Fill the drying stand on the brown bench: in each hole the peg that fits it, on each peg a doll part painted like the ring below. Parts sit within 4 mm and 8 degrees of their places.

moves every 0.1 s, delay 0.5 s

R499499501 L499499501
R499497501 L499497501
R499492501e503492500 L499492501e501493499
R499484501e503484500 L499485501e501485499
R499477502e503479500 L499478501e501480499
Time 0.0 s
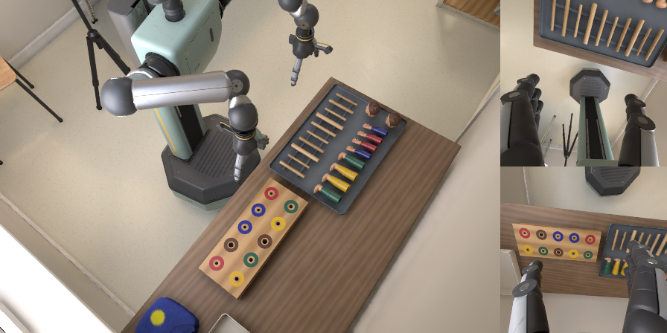C564 R486777394500600500547500588126t500425645i523574647m500574647r477574647e411703403 L535792491500600499453499411126t500576645i523426647m500426647r477426647e522708566

R499473502e503477503 L499473502e499478499
R499473501e503477503 L499473501e499477499
R499478501e503479501 L499478501e500479498
R500479501e503480500 L500480501e501480498
R500479501e503479500 L500479501e501480498
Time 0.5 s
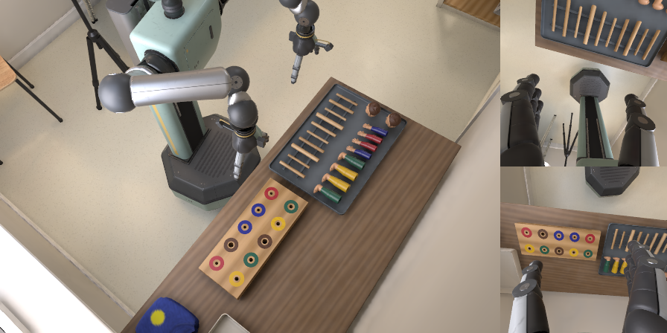C564 R486770394500600500547500588126t500425645i523574647m500574647r477574647e411698404 L535785491500600499454499411126t500576645i523426647m500426647r477426647e522702566

R499479501e502479500 L499479501e501480499
R498479501e502480500 L499479501e501480499
R499478502e503480500 L499479501e500480499
R499479502e503480500 L499480501e501480498
R499484501e503482497 L499484501e503482498
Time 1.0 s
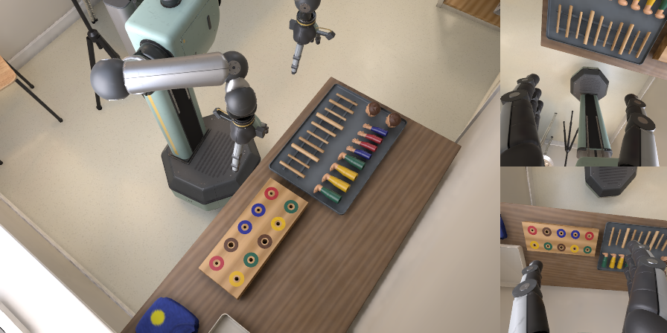C564 R486758394500600500547500588126t500425645i523574647m500574647r477574647e411685404 L535774491500600499454500411126t500576645i523426647m500426647r477426647e522690566

R499492501e502489497 L499491501e503489499
Re503496499
hold
hold
hold
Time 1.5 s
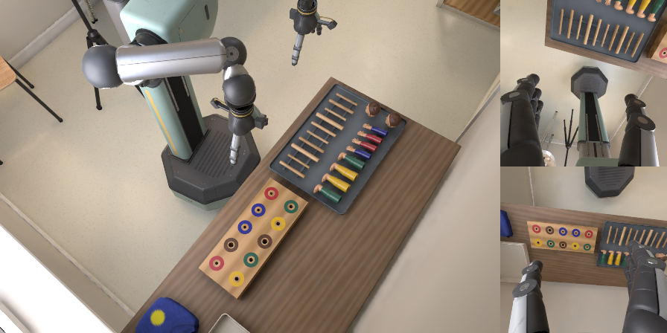C564 R486748394500600500547500588126t500425645i523574647m500574647r477574647e411675404 L535763491500600499453499412126t500576645i523426647m500426647r477426647e522679566

R499498501 B501499499
L499499502 B506494491
B514485478
B523474463
B530465451
B535458442
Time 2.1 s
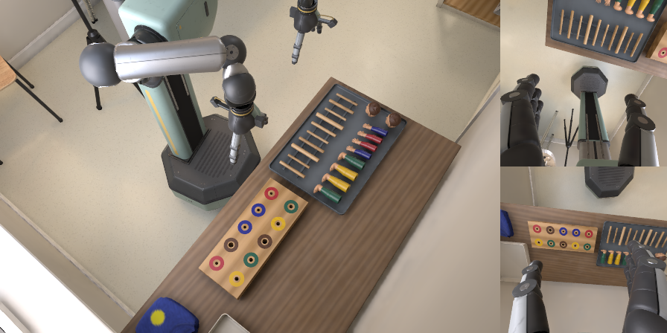C564 R486748394500600500547500588126t500425645i523574647m500574647r477574647e411674403 L535763491500600499453500411126t500576645i523426647m500426647r477426647e522678565

B538453437
B539453436
B538455438
B533461445
B527468455
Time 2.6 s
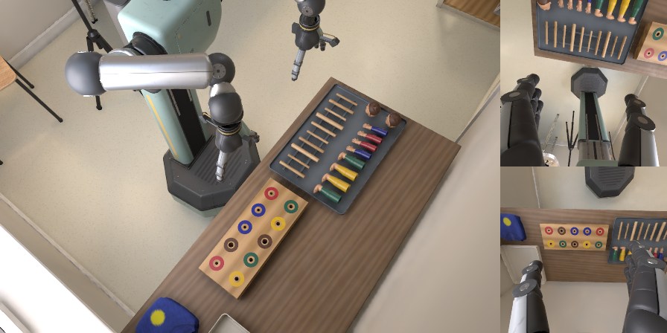C564 R474748371499600500558500582126t500425645i523574647m500574647r477574647e398674386 L534763461500600499443499418126t500576645i523426647m500426647r477426647e532678529

B520476466
B511487481
hold
L502499506
hold
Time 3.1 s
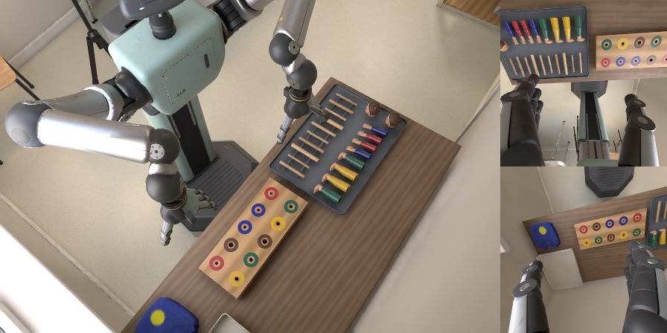C564 R442748330500600501575499567126t500425645i523574647m500574647r477574647e373674364 L521763404500600500426500433126t500576645i523426647m500426647r477426647e535678476

hold
hold
hold
hold
hold
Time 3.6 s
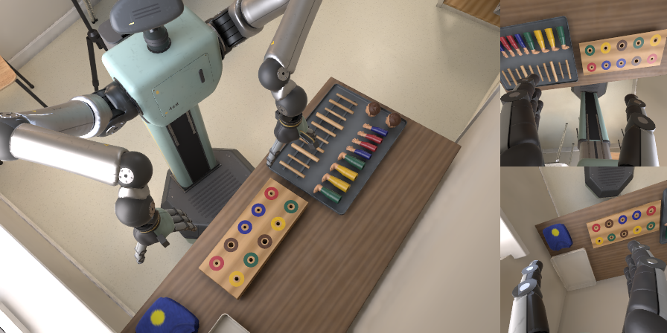C564 R435747325500600500578500563126t500425645i523574647m500574647r477574647e369673362 L517762395500600499423499437126t500576645i523426647m500426647r477426647e535678469

hold
hold
R496500500 L500504507500494500500t500497500i500503500m500503500r500503500
R492500497e498497504 L500509513500487500500t500493500i500507500m500507500r500507500
R487499497e495494509 L500515519500480500500t500490500i500510500m500510500r500510500
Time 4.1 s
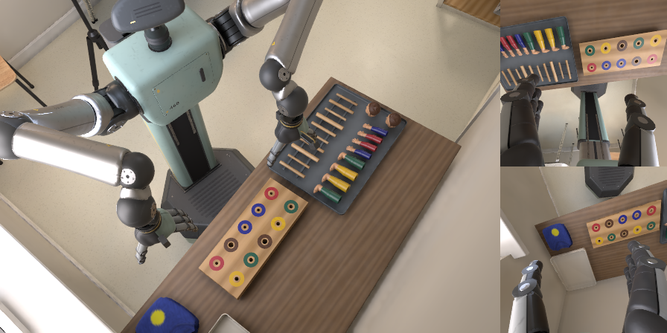C564 R434748323500600501578500563126t500425645i523574647m500574647r477574647e369674362 L517763394500600500423500437126t500576645i523426647m500426647r477426647e535678468

R482498497e493493511 L500520522500473500500t500489500i500510500m500510500r500510500
R477498495e490494510 L500523522501467500500t500490500i500510500m500510500r500510500
R472499492e487498507 L500526520501462500500t500492500i500511500m500511500r500511500
R470500491 L500527516501461500500t500494500i500511500m500511500r500511500
R469500490 L500527515501461500500t500494500i500511500m500511500r500511500
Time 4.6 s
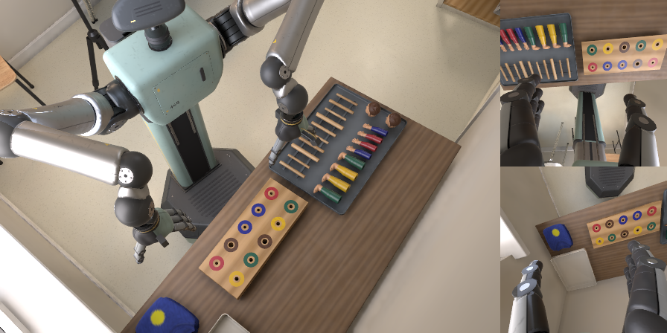C564 R431748322500600500578500563126t500425645i523574647m500574647r477574647e367672364 L517767399500600500436500423119t500569645i523433647m500433647r477433647e538681471

R469499490e489497509 L500527515501460500500t500494500i500511500m500511500r500511500
R471499492e492495512 L500527515500461500500t500493500i500511500m500511500r500511500
R475498495 L501528515500461500500t500492499i500511500m500511500r500511500e511518504
R480499496 L501529515500460501500t500491499i500512500m500512500r500512500e511518505
R485499496 L500529513500460501500t500490500i500512500m500512500r500512500
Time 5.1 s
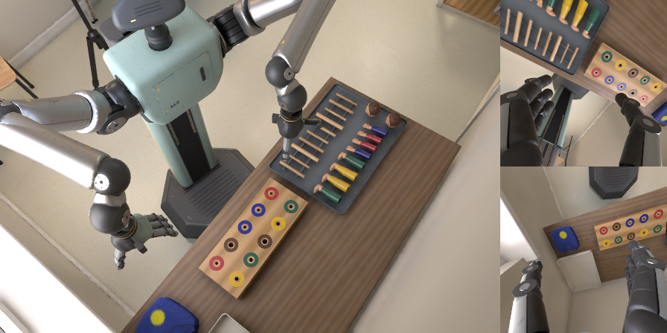C564 R416748318500600500578499563126t500425645i523574647m500574647r477574647e358672368 L518781408499600501499501400092t500558646i523449647m500449647r477449647e547690474

R490499497 L500529512500460500500t500490500i500512500m500512500r500512500
R495499499 L500529511500461500500t500490500i500512500m500512500r500512500
L500529512500460501500t500490500i500512500m500512500r500512500
L500529512500460501500t500489500i500506500m500506500r500506500e508520504
L500530511500460501500t500488500i500506500m500506500r500506500e507519503
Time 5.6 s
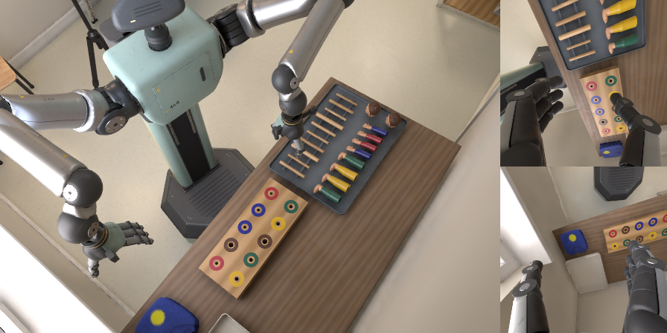C564 R404748315500600500578499563126t500425645i523574647m500574647r477574647e353671372 L519795415497600500562502422068t500549645i523463647m500463647r477463647e554701477

L499529510499461500500t500488500e507519503
L500529509499461500500t500488500e506521502
L499530509500460501500t500497499i500503499m500503499r500503499e506522501
L499530508500461501500t500489497i500507498m500507498r500507498e505523499
L500527506499465500500t500497500i500501500m500501500r500501500e504520499
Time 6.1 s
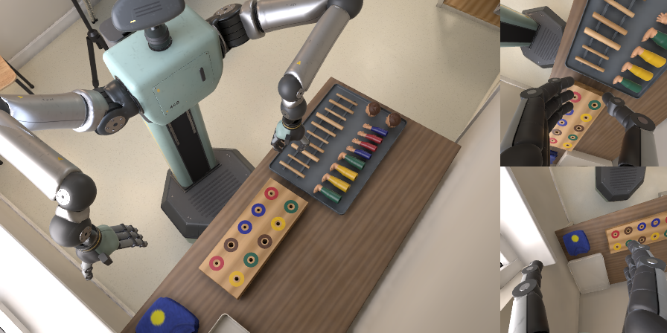C564 R403748314500600500578500563126t500425645i523574647m500574647r477574647e353671372 L519812420496600499599503485040t500536645i523478647m500478647r477478647e559712479

R499500502 L500523505499470500500t500496500i500499500m500499500r500499500
L500516504499479500500t500497500i500499500m500499500r500499500
L499511503500486500500t500498500i500498500m500498500r500498500
L499506501500493500500
L499503500499497500500
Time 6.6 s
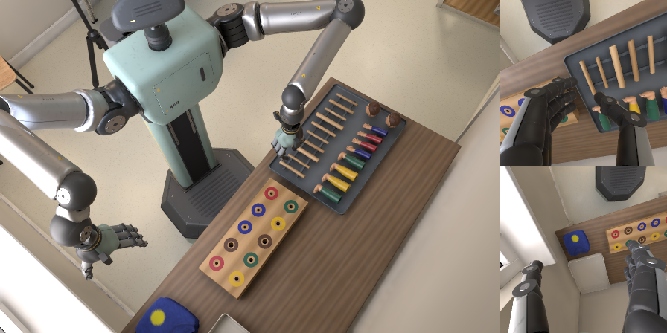C564 R403748314500600500578500563126t500425645i523574647m500574647r477574647e353671372 L519829424497600496583505555021t500523644i523484646m500484646r477484646e562724479

R500499501
L500500502500500500500
hold
hold
hold
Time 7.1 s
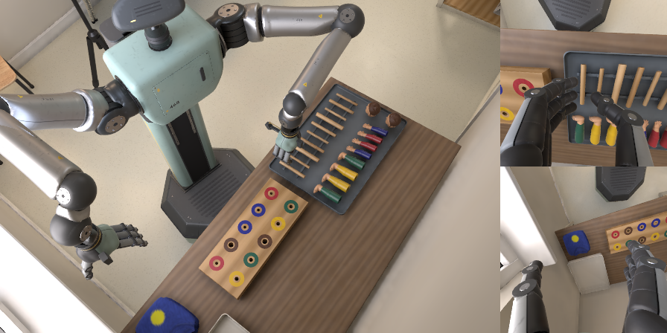C564 R402748314500600500578500563126t500425645i523574647m500574647r477574647e353671372 L519836425499600494563505577020t500520644i523482646m500482646r477482646e562728478

hold
R499499502 L499499501
R499498502
hold
R499499502
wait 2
L500511498500499500500
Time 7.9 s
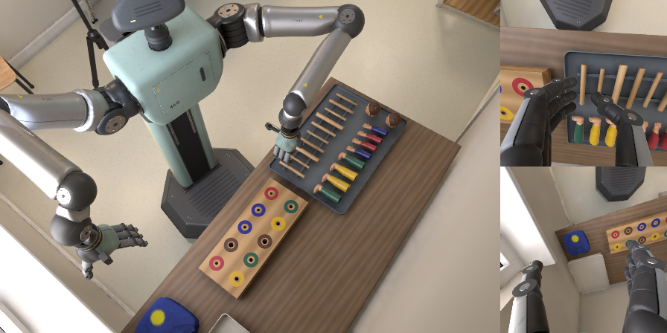C564 R402747314500600500578500563126t500425645i523574647m500574647r477574647e353671373 L519836425499600494563505577020t500520644i523482646m500482646r477482646e562728478

L501523495
L501525496500499500500
L500521498e500510493
L500513501
L500506501
hold
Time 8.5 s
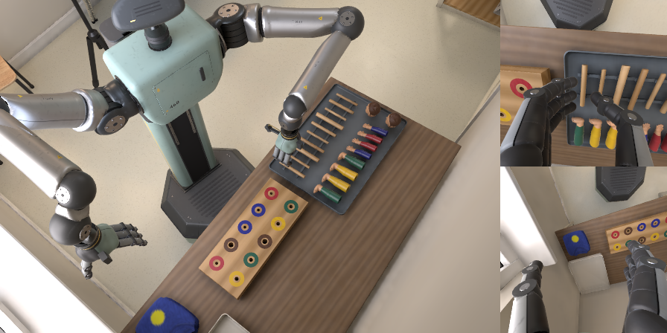C564 R402747315500600500578500563126t500425645i523574647m500574647r477574647e352671373 L520842424499600494562505578020t500520644i523482646m500482646r477482646e562732476

hold
L500499500
hold
hold
hold
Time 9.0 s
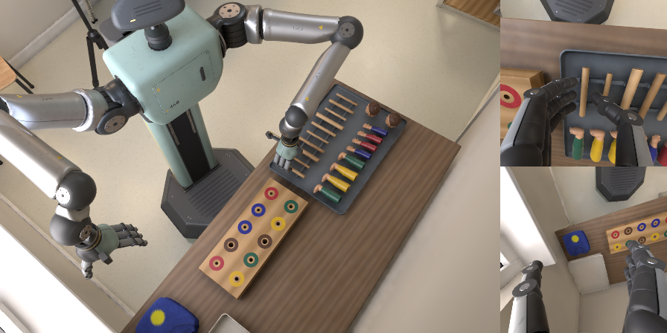C564 R402747315500600500578500563126t500425645i523574647m500574647r477574647e352671372 L520848424499600494562505578020t500520644i523482646m500482646r477482646e562735474

L500507500
L500515500e501517500
L500518500e501522502
L501515501
L500511501
L499506501
L499502501
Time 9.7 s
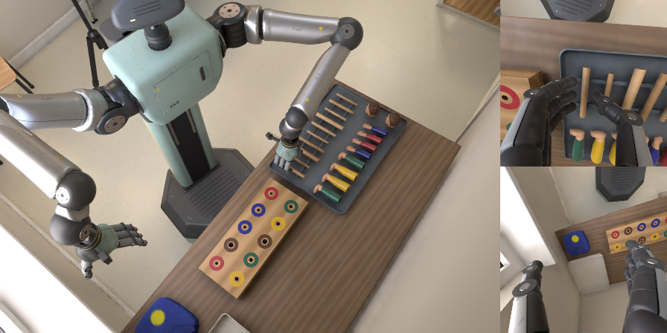C564 R402747315500600500578500563126t500425645i523574647m500574647r477574647e352671373 L520851423499600494562505578020t500520644i523482646m500482646r477482646e562738473

hold
Li500501500m500501500r500501500
Lt500496500i500504500m500504500r500504500
hold
Li500504500m500504500r500504500
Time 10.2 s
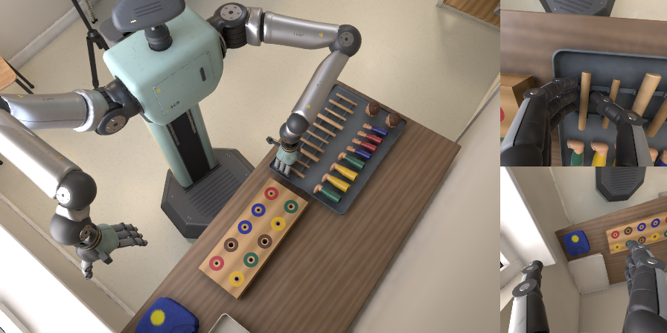C564 R402747315500600500578500563126t500425645i523574647m500574647r477574647e353671373 L520856423499600494562505578020t500520644i523482646m500482646r477482646e562743473

Lt500496500i500504500m500504500r500504500
Li500504500m500504500r500504500
Lt500496500i500504500m500504500r500504500
Lt500501500i500499500m500499500r500502500
Lt500496498i500501499m500501499
Lt500492496i500503498m500503498r500503498
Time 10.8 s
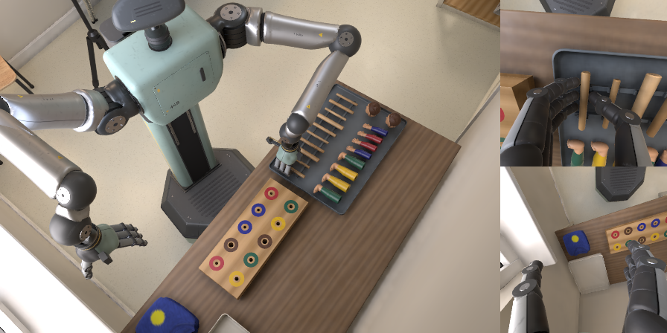C564 R402747315500600500578500563126t500425645i523574647m500574647r477574647e353671373 L520856423499600494562505578011t500516644i523487646m500487646r477487646e562743473

Lt500488495i500506498m500506498r500505498
L500497501
L500492501t500490496
L499487501r500505498
L499485501
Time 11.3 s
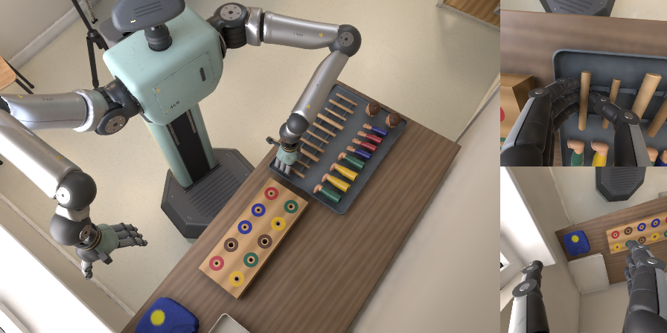C564 R402747315500600500578500563126t500425645i523574647m500574647r477574647e353671373 L520856423499600494562505578010t500515644i523487646m500488646r477488647e562743473

L500490501
hold
hold
L498492495499496504500
L496483489499493509500
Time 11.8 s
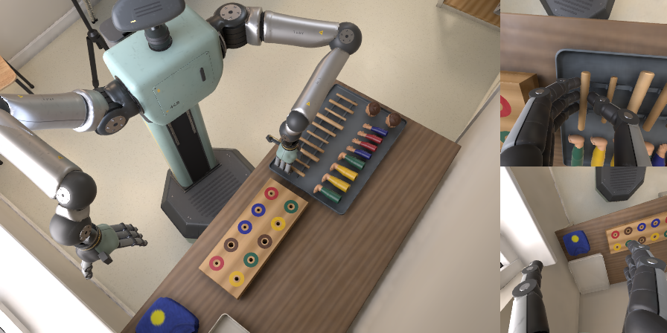C564 R402747315500600500578500563126t500425645i523574647m500574647r477574647e353671373 L520852423499600494562505578008t500514644i523488646m500488646r477488646e562741475

L494478482498492512500
L491477475498490514500
L489479472498490515500
L489481470498490515500e501499497
L489484469498490515500e500501494
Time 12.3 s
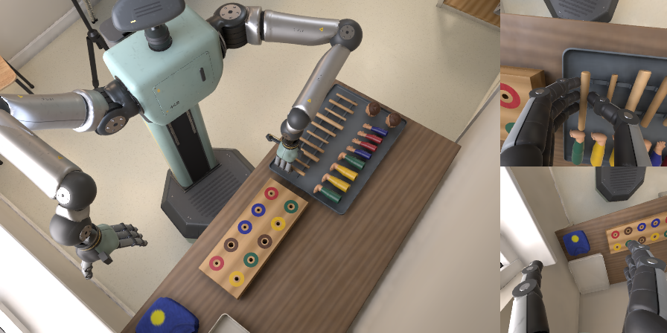C564 R402747315500600500578500563126t500425645i523574647m500574647r477574647e353671373 L519848421493600493557510581008t500514644i523488646m500488646r477488646e563739477

L488484467498489516500e499505493
L488486469498489515500e500508493
L488488468497489515500e500510492
L488490468497490515500
L488490466498490515500
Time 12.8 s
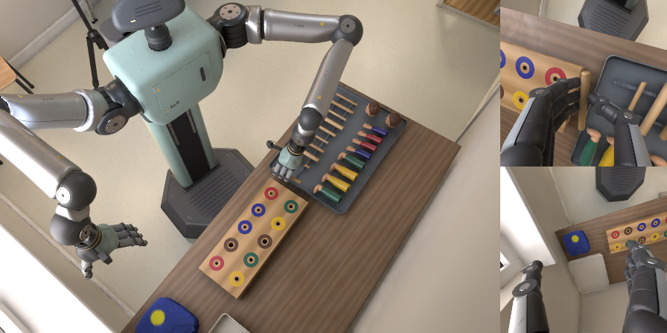C564 R402748315500600500578500563126t500425645i523574647m500574647r477574647e353671373 L512836403465593486534526590008t500514644i523488646m500488646r477488646e563738477

L488491467498489515500
L487491467497489515500
L487492467497489515500
L487493467498490515500
L487493467498490515500
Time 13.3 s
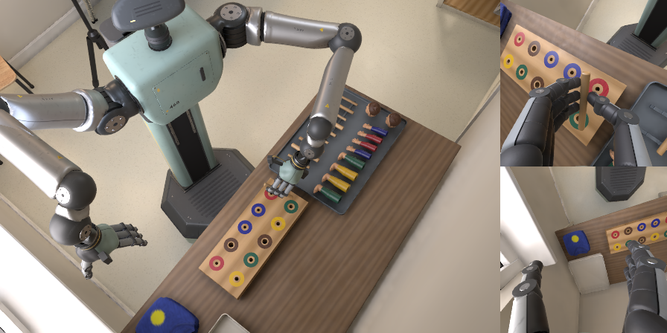C564 R402747315500600500578500563126t500425645i523574647m500574647r477574647e352671373 L505830387446581476509534594008t500514644i523488646m500488646r477488646e562744472

L487494467497489515500e493521489
L487495466497489515500t500491497i500506498
L487494466497489515500
L487496467498489514500
L486496467498489514500
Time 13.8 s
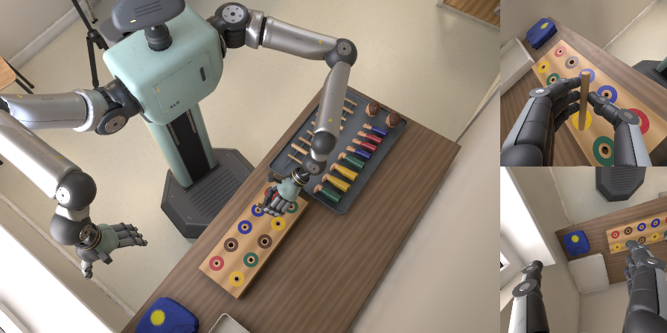C564 R402747315500600500578500563126t500425645i523574647m500574647r477574647e352671373 L496825366431560461478534591008t500514644i523488646m500488646r477488646e559755467

L486497467497489515500
L486498466497489515500
L485499466498489515500e480528484
L484500467498489515500e478527483
L484502468497489515500
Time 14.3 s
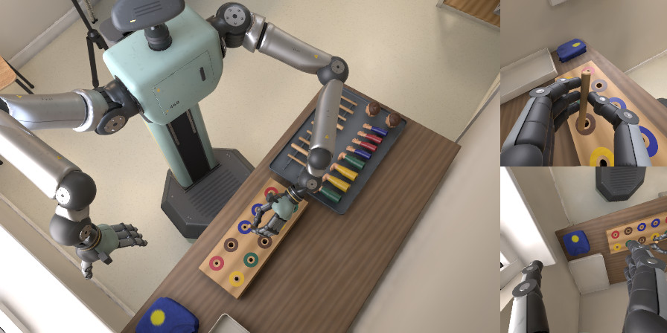C564 R402747315500600500578500563126t500425645i523574647m500574647r477574647e352671373 L488823347426539445452527583008t500514644i523488646m500488646r477488646e553768461

L483503468497489514500
L484505472498490513500
L486505478498491512500
L490505486498493509500
L492504491499495506500
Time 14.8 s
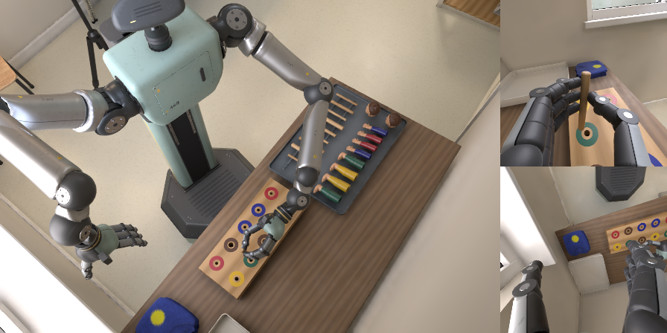C564 R402747314500600500578500563126t500425645i523574647m500574647r477574647e352671373 L480823328431516430431512571008t500514644i523488646m500488646r477488646e541783453

L496502496499497503500
L498500499
L499499500
hold
hold
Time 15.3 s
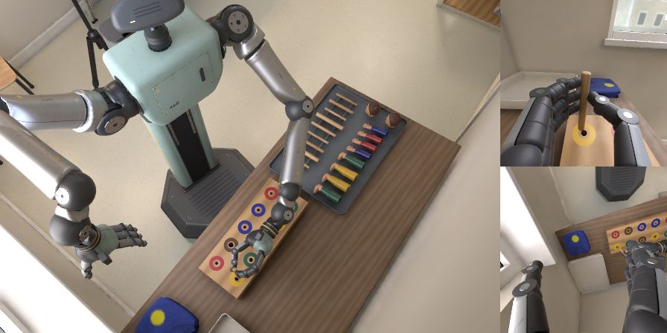C564 R402748314500600500578500563126t500425645i523574647m500574647r477574647e352671373 L474826318438504422422501562008t500514644i523488646m500488646r477488646e527795448

hold
hold
hold
L501499502
hold
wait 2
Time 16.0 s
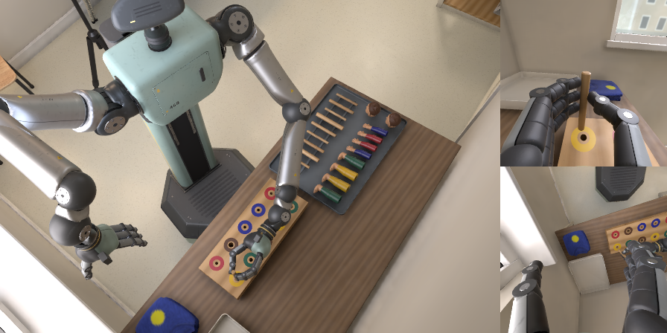C564 R402747314500600500578500563126t500425645i523574647m500574647r477574647e352671373 L473827317439503421421501561008t500514644i523488646m500488646r477488646e526796448

L499502503
L497506505
L497507505
L498506503
L499503502
L499501502
L500500502
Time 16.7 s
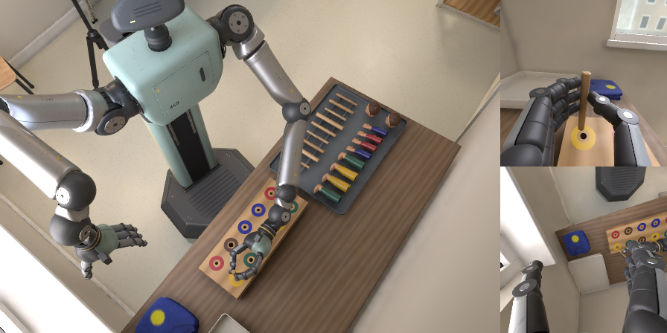C564 R402748314500600500578500563126t500425645i523574647m500574647r477574647e352671373 L472829318439503421421501561008t500514644i523488646m500488646r477488646e526796448

hold
hold
hold
L500500501
L499502501
